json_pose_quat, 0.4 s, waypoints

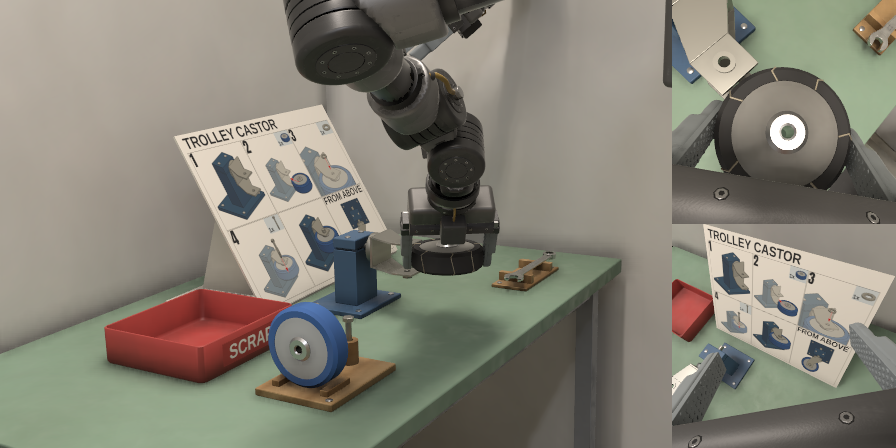R 604 -262 369, 66 40 -63, 55 -84 5, 110. L 439 24 102, 26 -51 -82, -89 -45 0, 99. Base. Camera -53 1321 472, 44 -87 -22, -89 -45 -4
{"right": {"position": [0.604, -0.262, 0.369], "rotation": [0.100, -0.863, -0.267, -0.416], "gripper": 0.110}, "left": {"position": [0.439, 0.024, 0.102], "rotation": [0.158, 0.811, -0.502, 0.256], "gripper": 0.099}, "base": [0.000, 0.000, 0.000]}

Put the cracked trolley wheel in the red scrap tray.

{"right": {"rotation": [0.100, -0.863, -0.267, -0.417]}, "left": {"position": [0.463, 0.067, 0.158], "rotation": [0.128, 0.860, -0.427, 0.249], "gripper": 0.089}}
